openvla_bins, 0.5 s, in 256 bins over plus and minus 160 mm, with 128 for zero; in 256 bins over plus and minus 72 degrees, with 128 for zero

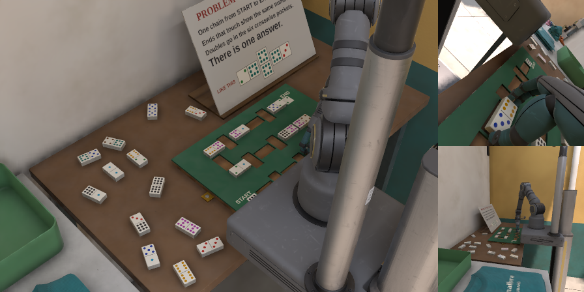R 246 -2 1394, 0 71 71, -71 50 -50, 49, tips 13 7 104, 18 69 105, 4 70 105. Base. Camera 1017, 0 -71 -70

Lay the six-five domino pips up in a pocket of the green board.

127 133 133 128 129 129 108 129 130 128 128 127 127 128 128 128 128 128 128
